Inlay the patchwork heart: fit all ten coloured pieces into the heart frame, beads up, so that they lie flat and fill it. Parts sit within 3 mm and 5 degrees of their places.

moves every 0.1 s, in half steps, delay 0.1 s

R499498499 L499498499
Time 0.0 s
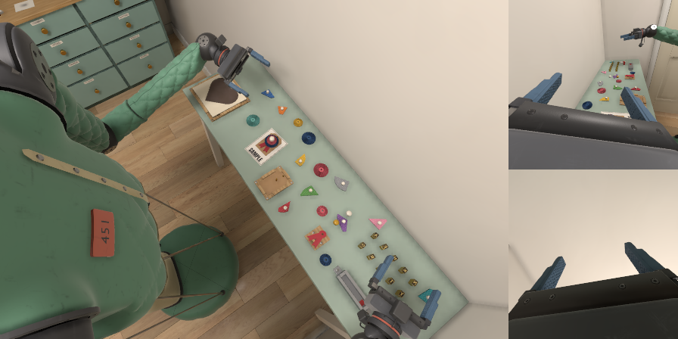C568 R598670250566507575425504566110e451703162 L505667398579507439441537428110e362699363

L499498499 B498503504
B493510514
B485520527
B478529539
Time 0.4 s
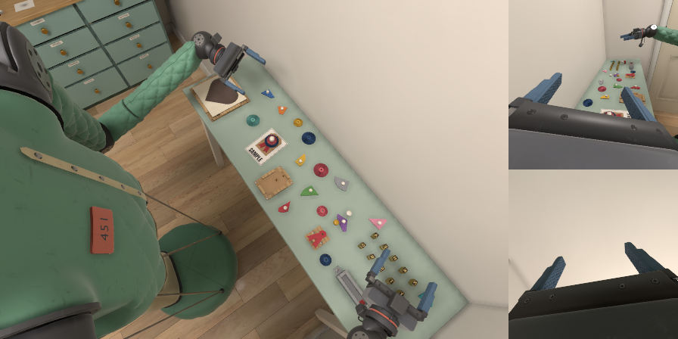C568 R595671260562507578422504562110e450703166 L496667404581508442444537426110e353699364

L486498507 B472537550
B466544561
B462548567
B459551571
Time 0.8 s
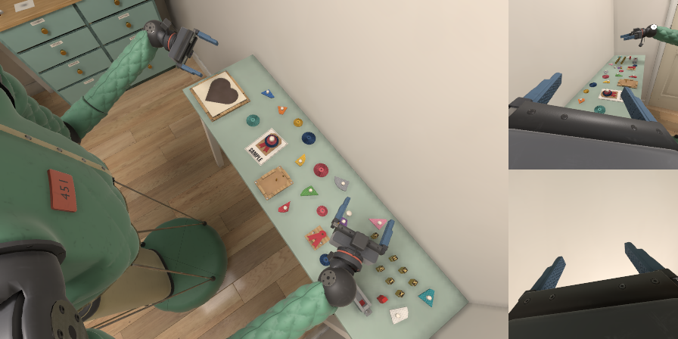C568 R574670297551507586414504550110e447703180 L456667425589507455455537418110e327699364

B459551571
B459551572
B462548567
B467542558
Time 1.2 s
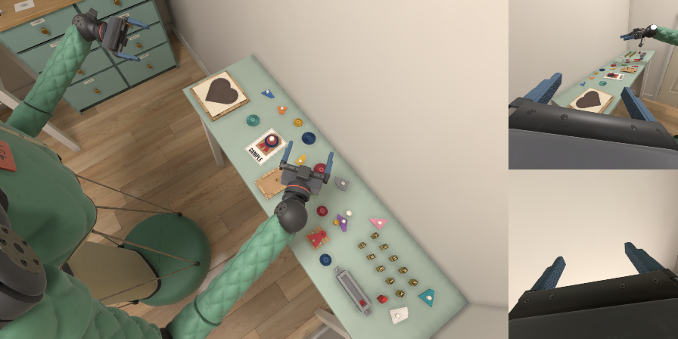C568 R539669342532507594405505532110e438703201 L396667443596507474473537411110e283699357

B473536548
B480527536
B487517524
hold
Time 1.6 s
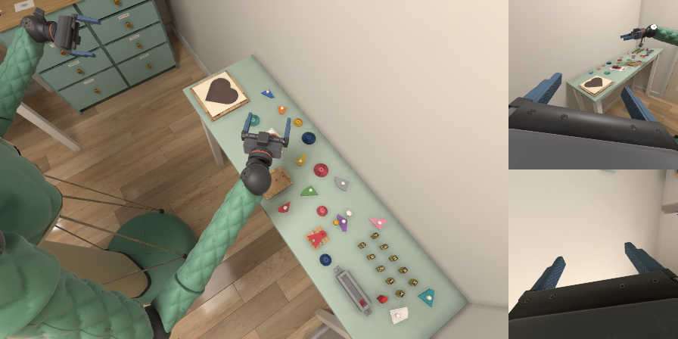C568 R512669366520507598402505520110e430702215 L357667448599507486485537408110e253699348

hold
hold
hold
hold
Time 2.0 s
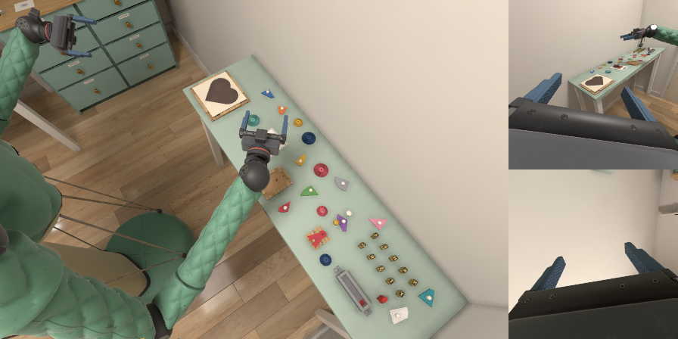C568 R511670367519507598402504519110e429702217 L356667448599507487485537408110e250699346

hold
hold
hold
hold
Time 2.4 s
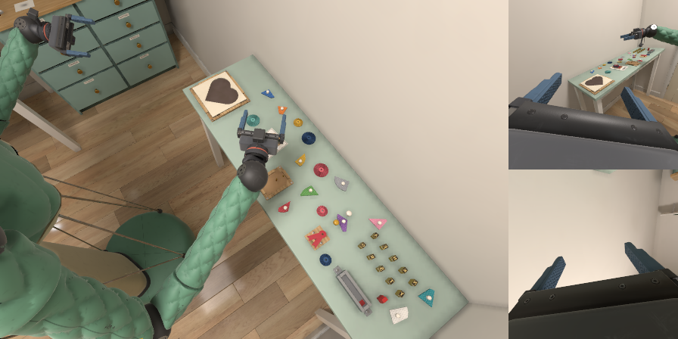C568 R510669367519507598402505519110e428703217 L355667448599507487486537408110e250699346

R512500492497500495489
R523500486492502488477
R534500479486504480500
R541502475481504476471
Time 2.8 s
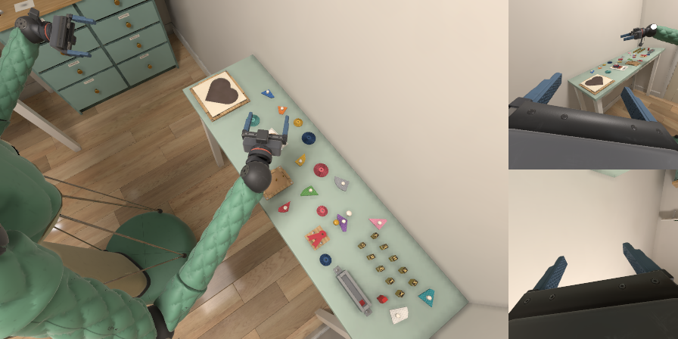C568 R515670365521511597403514519087e432701215 L356667448599507487485537408110e250699346

R549506471479502473500
R556508470477502469488
R558510468475502468500
R556510467474500469488
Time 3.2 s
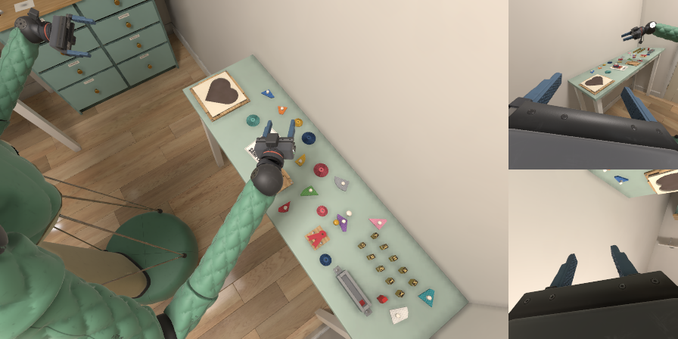C568 R524672360525520595408534517063e439698211 L356667448599507487486537408110e250699346

R555512465474500469500
R553512467476500470488e558464468
R553514467474498472500e559460467
R555514465473496471488
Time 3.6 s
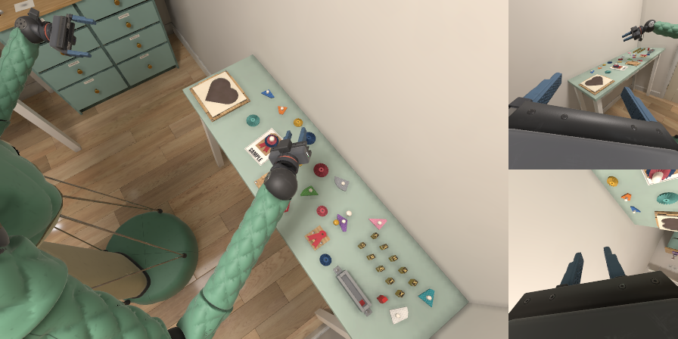C568 R538675352531533589419559507039e453688201 L356667448599507487486537408110e250699346

R552516466471496472500
R553516464471494472500
R553516464473494473500
R553516464473494473500
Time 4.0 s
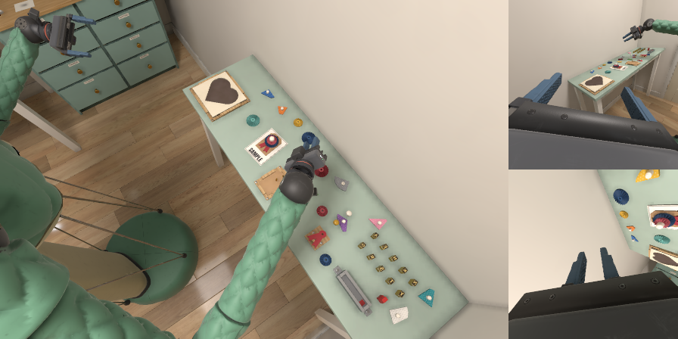C568 R548679346535542584431572492027e462681196 L356667448599507487485537408110e250699346

R552518463470492474500e558444474
R550520464470492476500e558440474
R550520464470490476500e554442478
R550522461470490476500e551444481
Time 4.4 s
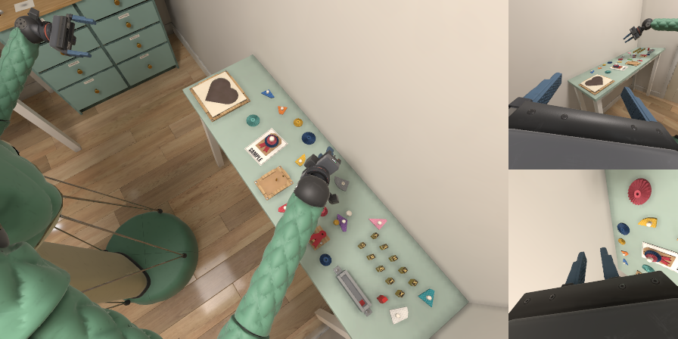C568 R560684339539552576447580472027e473670190 L356667448599507487485537408110e250699346

R550522461470488476500
R549524463469488478500
R550522461469488478500
R549524460468486479500
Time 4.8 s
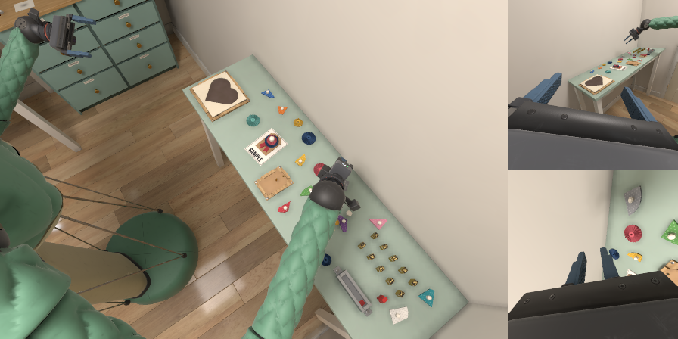C568 R571689331543561567464579451027e483657185 L356667448599507487485537408110e250699346

R550526459468486479500
R549526460469486481500e548438500
R549526460468484482500e548438503
R549524460469484483500
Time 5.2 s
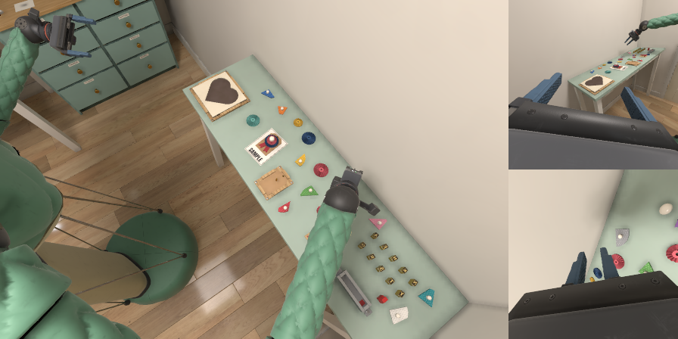C568 R584697321546570555484567428027e495641183 L356667448599507487485537408110e250699346

R547528459468484485500
R546530458468482485500
R546528458467482486500
R544530456468482488500 L496498499
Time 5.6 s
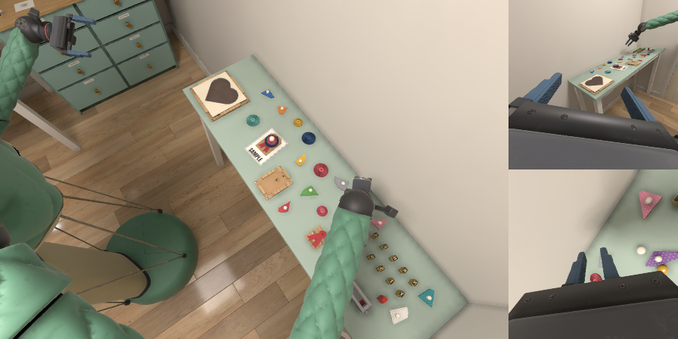C568 R593703314547576545499552415027e500634185 L356667448599507487485537408110e250699346

R544530456468480488500
R540532455467480489500
R543532455467480489500
R546534458467480492500
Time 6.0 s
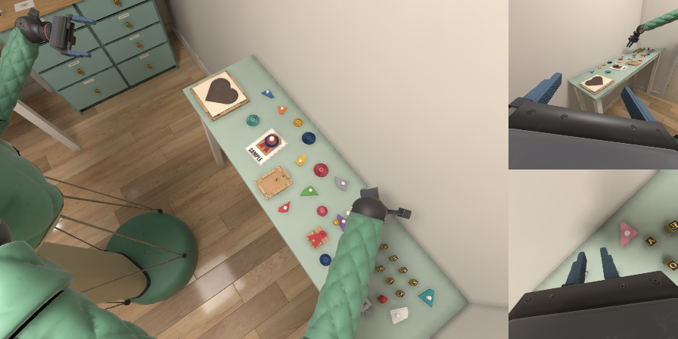C568 R603710305548581533515530406027e505628188 L356667448599507487485537408110e250699346

R544532462468482493500
R539528468473484495500
R531524474478486494500
R524516479483488495500
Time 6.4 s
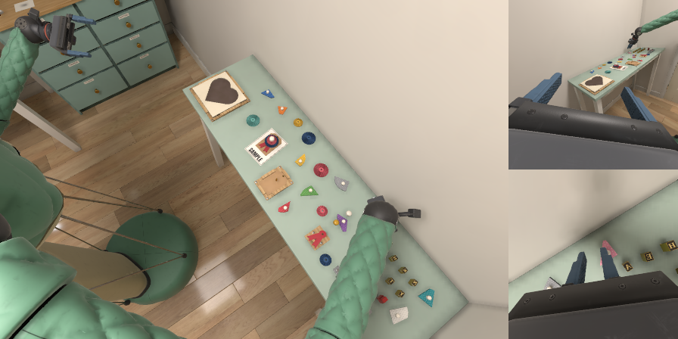C568 R613719297548585521530507405027e509629194 L356667448599507487485537408110e250699346

R517508483487492497500
R509504490493496499500
hold
hold
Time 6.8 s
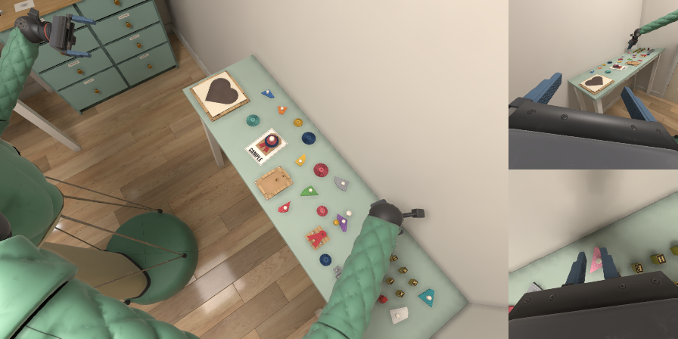C568 R616721294548586518534501406027e510630196 L356667448599507487485537408110e250699345

R496496499499500499500
hold
R499496499500500500500
hold
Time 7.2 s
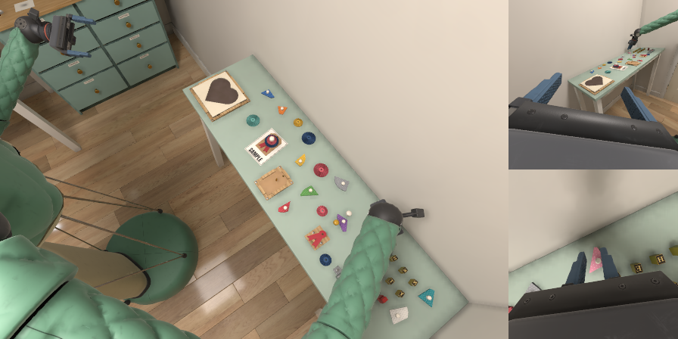C568 R616721294548586518534500406027e510630196 L356667448599507487485537408110e250699346

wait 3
R494492500
R493490499
hold
hold
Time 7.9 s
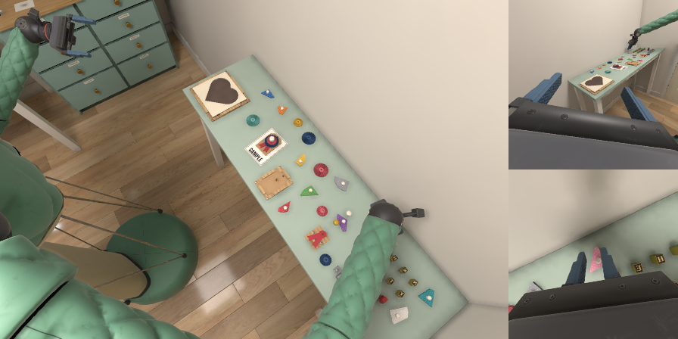C568 R616720294548586518534500406027e510630196 L356667448599507487485537408110e250699346

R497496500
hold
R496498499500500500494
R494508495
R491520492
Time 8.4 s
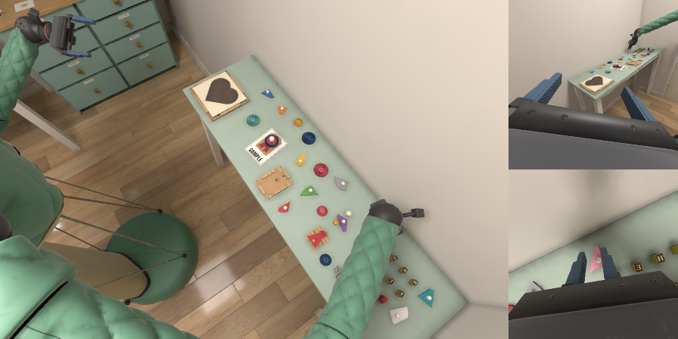C568 R615721294548586518534500406023e509630196 L356667448599507487485537408110e250699346

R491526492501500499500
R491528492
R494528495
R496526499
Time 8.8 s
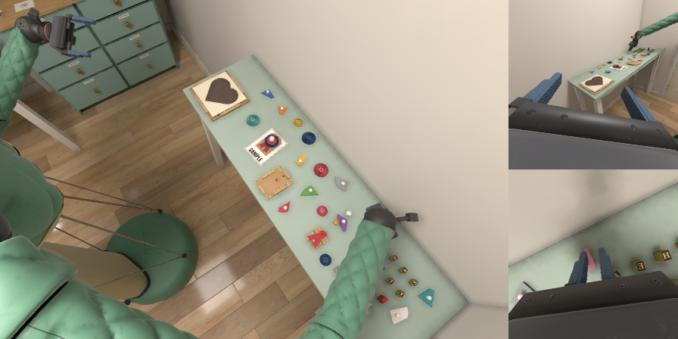C568 R614727293548586518534501406021e508632196 L356667448599507487485537408110e250699346

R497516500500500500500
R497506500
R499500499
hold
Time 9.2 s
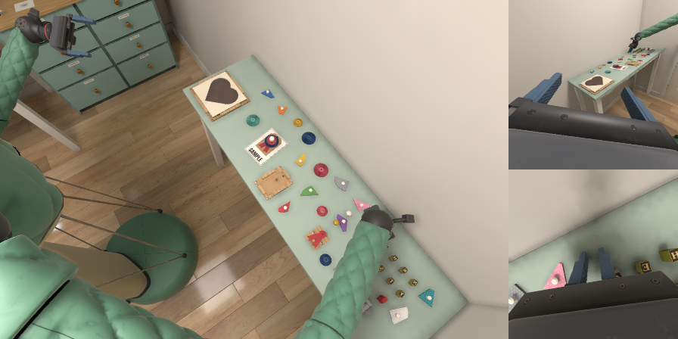C568 R614731293548586518534501406021e507636197 L356667448599507487485537408110e250699346

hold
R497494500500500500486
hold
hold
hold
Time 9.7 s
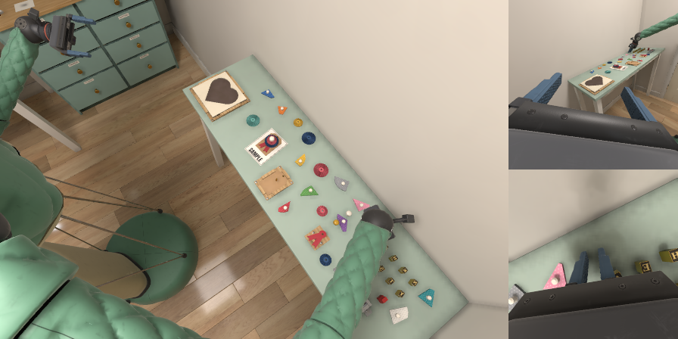C568 R614731293548586518534501406008e507636197 L356667448599507487485537408110e250699346

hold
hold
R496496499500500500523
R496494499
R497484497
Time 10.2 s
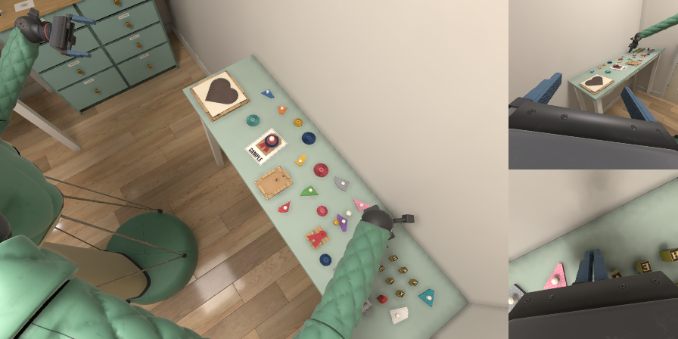C568 R614731293548586518534501406026e507635197 L356667448599507487485537408110e250699346

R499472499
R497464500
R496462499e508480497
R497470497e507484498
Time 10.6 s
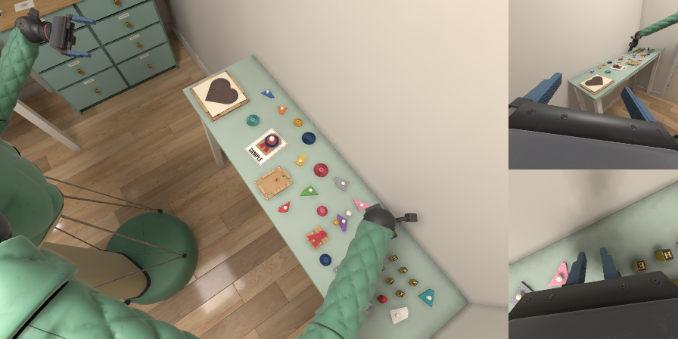C568 R614726293548586518534501406027e508633196 L356667448599507487485537408110e250699346

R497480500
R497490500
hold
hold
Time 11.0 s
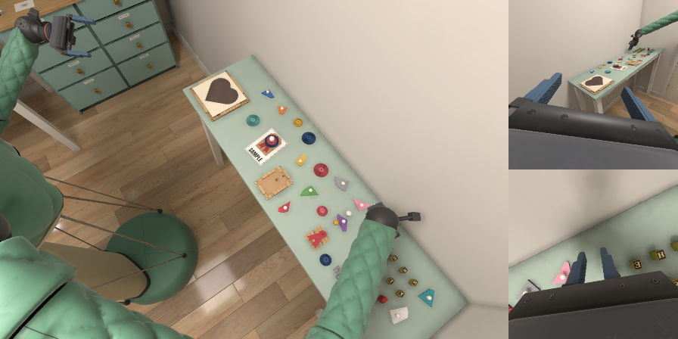C568 R614723293548586518534501406027e509629195 L356667448599507487485537408110e250699346

hold
R493480505501502499500
R487468512500504500500
R471466530500508500500
R456478547500510500500
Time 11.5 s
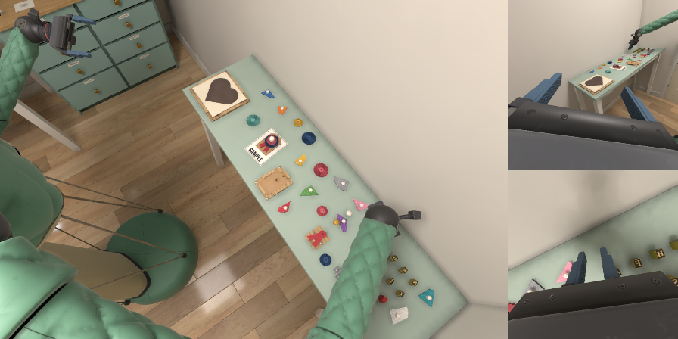C568 R613719294548586517532501405027e509628194 L356667448599507487485537408110e250699346

R451490555499510499500
R452498554497510500500
R462510543499508501500
R472518531500508500500
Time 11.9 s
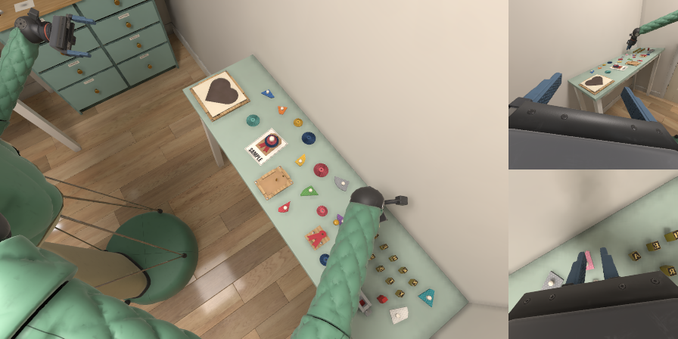C568 R603718306549586513525500403027e508635198 L356667448599507487485537408110e250699346

R484518515
R490512505500502500500
R496504499
hold
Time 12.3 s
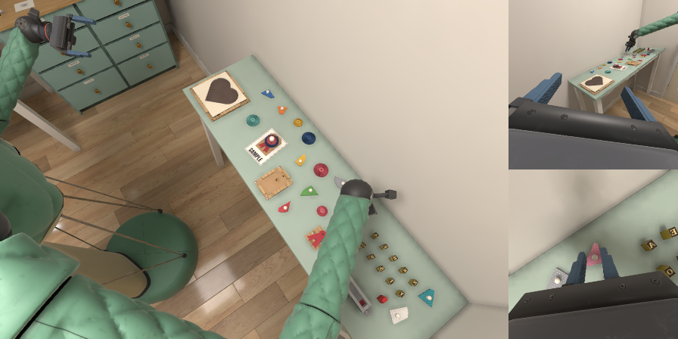C568 R601722308550586511522500403027e507639200 L356667448599507487485537408110e250699345

R497496500
hold
R499498501
R504508501
R510520501
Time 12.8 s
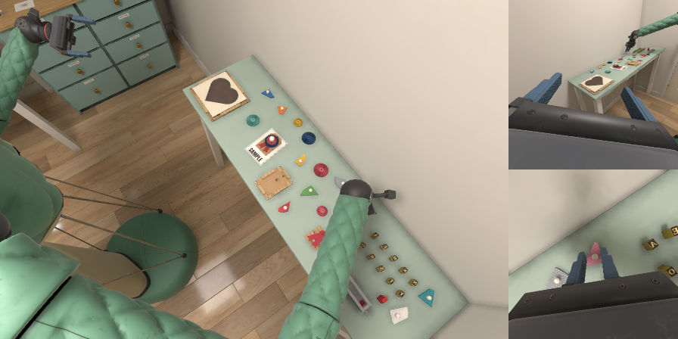C568 R601723309550586512522500403027e507639201 L356667448599507487485537408110e250699345

R510526501
R507524501
R503526500
R500524500
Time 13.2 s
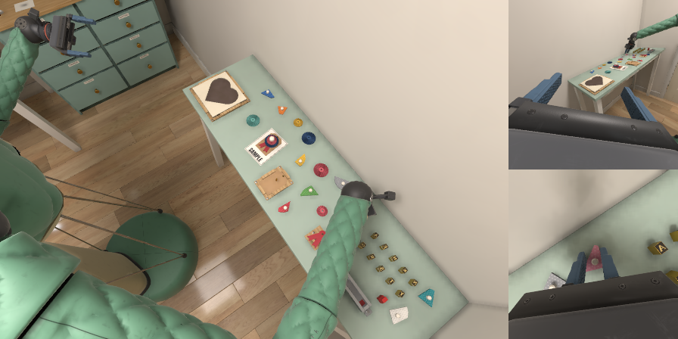C568 R603729309549586512522500403027e506644204 L356667448599507487485537408110e250699346

R499514499
R499510499500502500480
hold
hold
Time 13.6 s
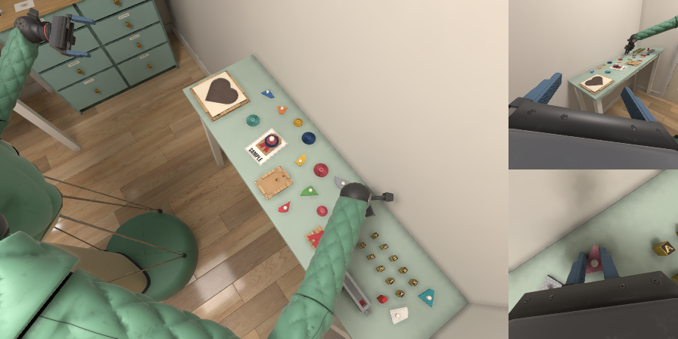C568 R603731309550586511522500402015e506645206 L355667448599507487486537408110e250699346

hold
hold
hold
R496512499500498500522
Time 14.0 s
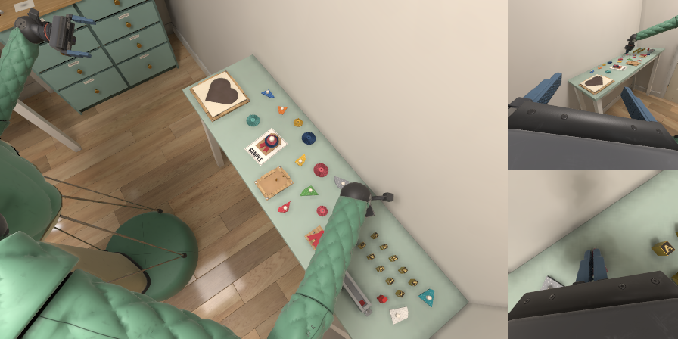C568 R603731309550586511522500402004e506645205 L356667448599507487485537408110e250699346

R496510499
R496502499
R497488497e507492501
R497474497e510484498
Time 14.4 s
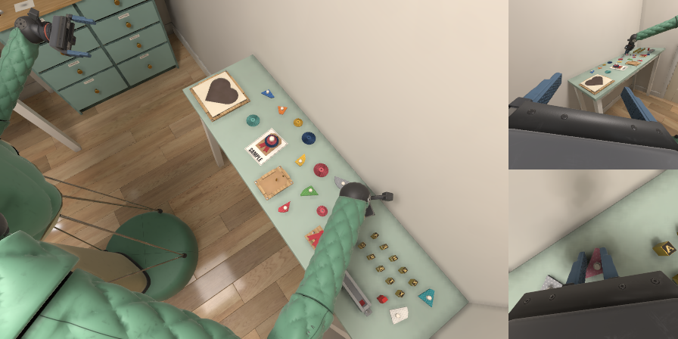C568 R603731310550586512523500403026e506645205 L356667448599507487486537408110e250699346

R497464497
R494468498
R494476500
hold
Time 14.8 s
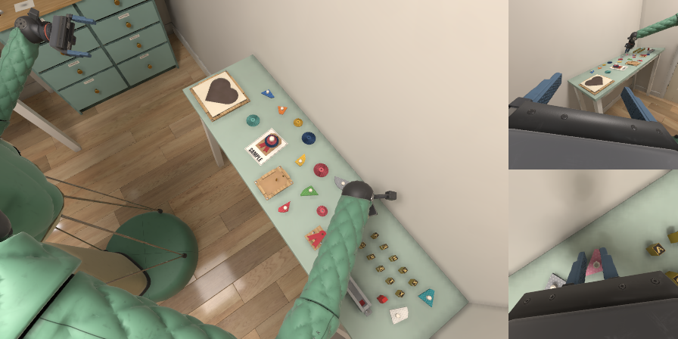C568 R603726309550586512522500403026e507641203 L356667448599507487485537408110e250699345

hold
hold
hold
R493500496500500500495
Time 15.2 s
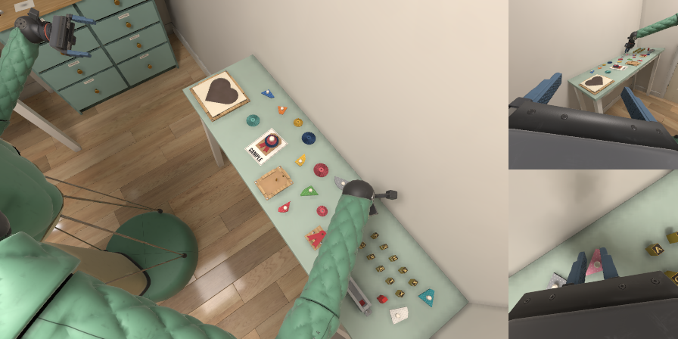C568 R603725309550586512522500403026e507641203 L356667448599507487485537408110e250699346

R486504495
R481506494
R484506494
R486508495
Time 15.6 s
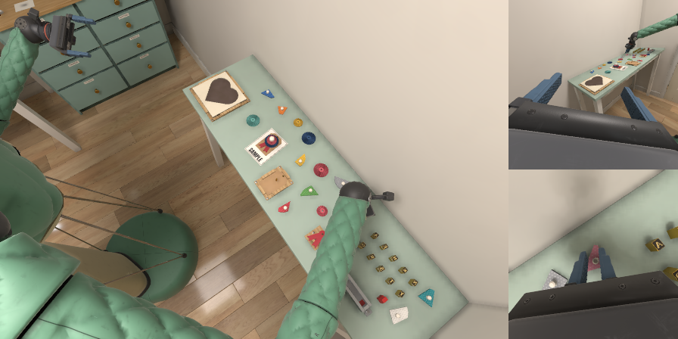C568 R601727308550586512522500403021e507641202 L356667448599507487485537408110e250699345

R489508498
R493510499
R496512499
R497508500
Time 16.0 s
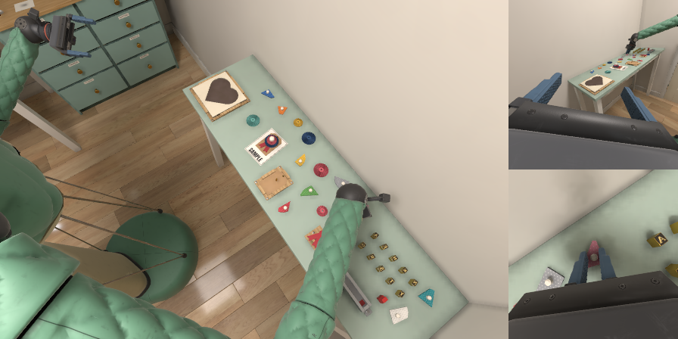C568 R599730308550586511522500403021e506642202 L356667448599507487485537408110e250699346

R497502500
hold
R496496499499500499486
hold
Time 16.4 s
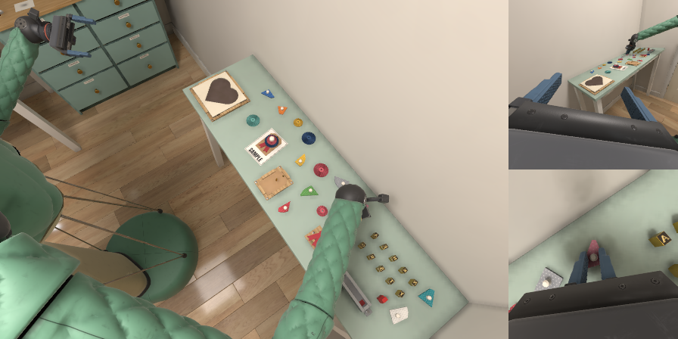C568 R599731308550586511522500403021e506643202 L356667448599507487485537408110e250699346

R499496499
hold
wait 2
R497482500
R496462502
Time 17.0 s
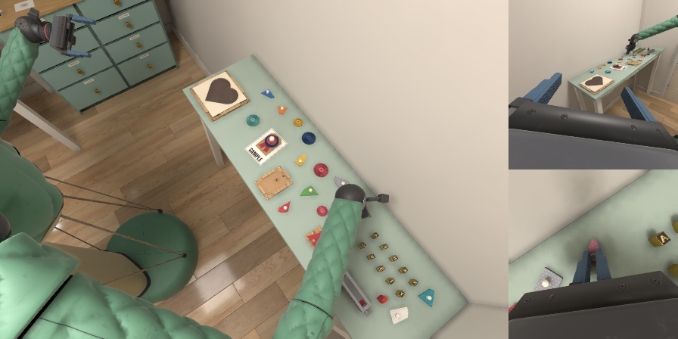C568 R599731308550586511522499403011e506643202 L356667448599507487485537408110e250699346

R486440509500494500500
R474428520500490500500
R453430538500486500500
R433444555500484500500
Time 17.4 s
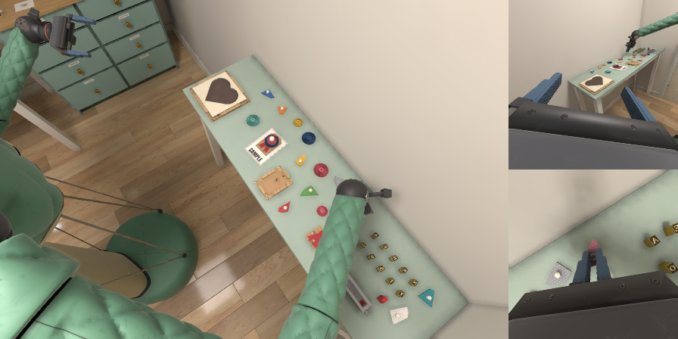C568 R597721310550586513526499403011e507637199 L356667448599507487485537408110e250699345

R421464569500482500500e505504515
R415480575501482501500
R413490575501482501500
R410496575500482500500
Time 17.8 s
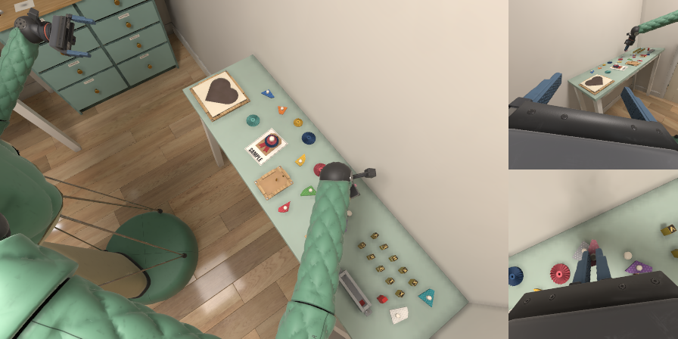C568 R580713326547586520539500408011e508638201 L356667448599507487485537408110e250699346

R410496575500484500500
R410496575500484500500
R411496576500482500500
R411496576500482500500e496540547
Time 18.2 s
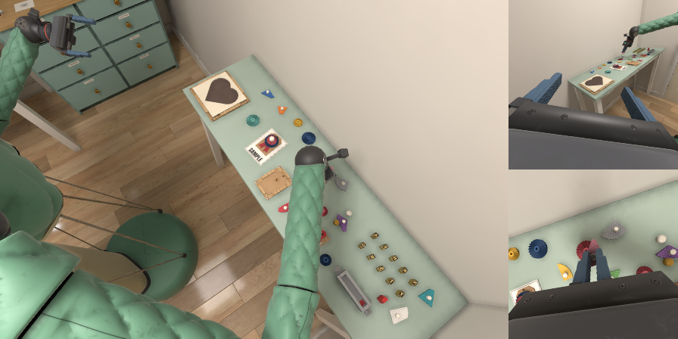C568 R561712341544586525550499414011e506646208 L356667448599507487485537408110e250699345

R413498575500482500500
R411496573500482500500
R410496575501482501500
R411496573501484501500
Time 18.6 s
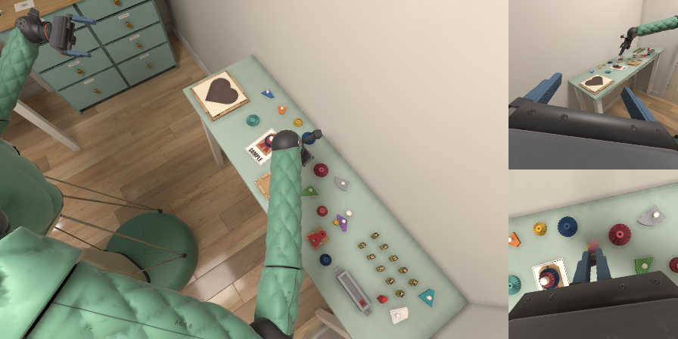C568 R545713355541586530560499420011e505652215 L356667448599507487485537408110e250699345

R413496575500484500500
R411496573500482500500e488538564
R411496573500482500500e488536564
R411496573501482499500e486536567
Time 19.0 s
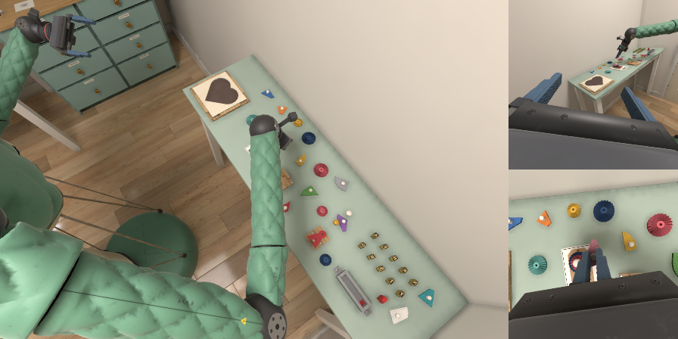C568 R525712373536586536570500429011e502662229 L356667448599507487485537408110e250699345

R410498575500482500500e483538570
R412496572501484501500e482536572
R411496573501484501500e479534575
R411496573500482500500e478532576
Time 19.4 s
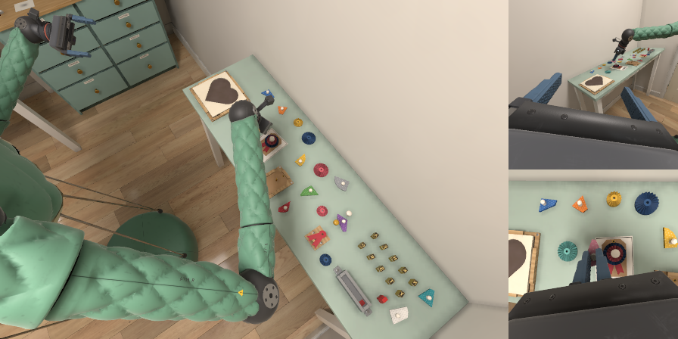C568 R509712387532586539578500437011e499668240 L356667448599507487485537408110e250699345

R411496573500482500500e478530579
R410498572500482500500e475528579
R412498572500482500500e475526579
R412496572501482501500e474522581
